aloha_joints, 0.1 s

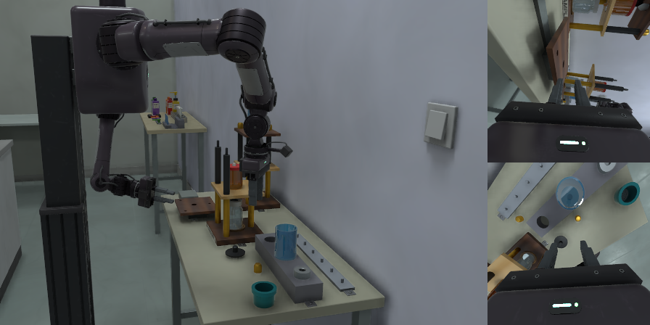R joints 96 41 -125 109 -59 -5 9, 415 -187 203, 0 0 -100, -56 -83 0, 45. L joints -14 45 -84 57 84 31 -17, 227 298 69, 88 -45 -14, 13 -6 99, 22. Torso joints 860. Base. Camera 56 -1367 602, 26 94 -23, 97 -26 1
[-0.250, 0.786, -1.463, 0.986, 1.466, 0.533, -0.295, 0.20, 1.683, 0.715, -2.185, 1.897, -1.027, -0.085, 0.152, 0.41, 0.860, 0.000, 0.000, 0.000]

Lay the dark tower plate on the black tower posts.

[-0.323, 0.612, -1.174, 0.753, 1.466, 0.804, -0.187, 0.20, 1.628, 0.766, -2.160, 1.882, -1.031, -0.121, 0.064, 0.41, 0.860, 0.000, 0.000, 0.000]
